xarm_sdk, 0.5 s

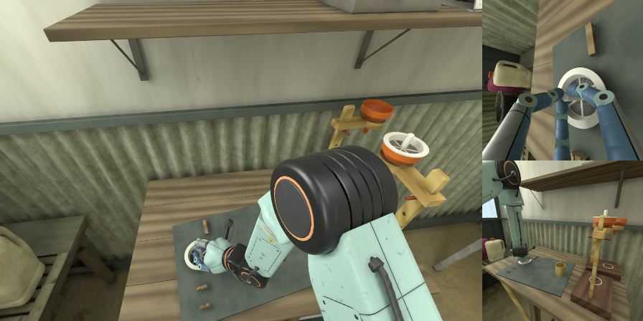R 321 451 57, 21 78 -58, -16 -56 -81, 7, tips 0 -7 146, 14 7 146, -11 5 146. Base. Head 16 43. Camera 52 233 738, 70 20 -68, 28 -96 0
arm.set_servo_cartesian([320.5, 450.6, 56.6, -125.7, 0.5, -15.3])
arm.set_gripper_position(42)
arm.move_thumb(0.0, -6.6, 146.0)
arm.move_index(14.3, 7.2, 146.2)
arm.move_middle(-10.6, 5.3, 146.4)
base.move(0.0, 0.0, 0.0)
head.move(16.1, 42.9)

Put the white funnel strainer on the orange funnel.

arm.set_servo_cartesian([353.5, 438.3, 124.3, -123.1, 0.7, -16.8])
arm.set_gripper_position(0)
arm.move_thumb(0.0, 1.9, 140.9)
arm.move_index(0.3, -0.2, 138.7)
arm.move_middle(2.7, -0.9, 139.1)
head.move(16.1, 43.1)
